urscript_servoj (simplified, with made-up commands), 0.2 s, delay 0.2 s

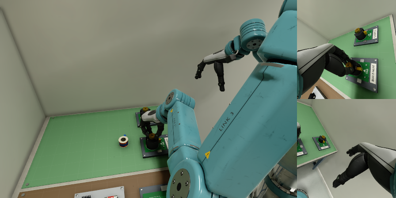R joints 26 -1 -60 118 -12 -112 55, 345 27 1082, 0 0 -100, 100 0 0, 96, tips 15 -12 123, 21 106 124, 4 106 125. L joints -2 36 -29 114 -4 -72 62, 372 270 920, 0 1 -100, -94 -34 0, 16, tips 16 -30 124, 24 -61 125, 7 -62 125. Torso joints 488. Base. Camera -52 565 1434, 69 -45 -56, -56 -83 -1
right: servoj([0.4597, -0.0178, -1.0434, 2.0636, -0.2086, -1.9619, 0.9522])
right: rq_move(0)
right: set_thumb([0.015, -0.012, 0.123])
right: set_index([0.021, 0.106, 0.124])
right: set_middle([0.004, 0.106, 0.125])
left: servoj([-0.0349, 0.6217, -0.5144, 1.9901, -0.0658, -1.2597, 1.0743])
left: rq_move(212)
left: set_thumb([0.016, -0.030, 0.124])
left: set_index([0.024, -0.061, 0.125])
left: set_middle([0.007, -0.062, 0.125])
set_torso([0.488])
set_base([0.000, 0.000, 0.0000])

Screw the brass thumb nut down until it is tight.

right: servoj([0.4604, -0.0174, -1.0419, 2.0632, -0.2074, -1.9618, 0.9513])
left: servoj([0.1790, 1.0091, -0.7862, 1.8888, 0.5962, -0.6510, 0.3588])
left: rq_move(252)
left: set_thumb([0.017, -0.048, 0.120])
left: set_index([0.023, -0.055, 0.124])
left: set_middle([0.006, -0.053, 0.122])
set_base([0.000, 0.000, -0.0002])
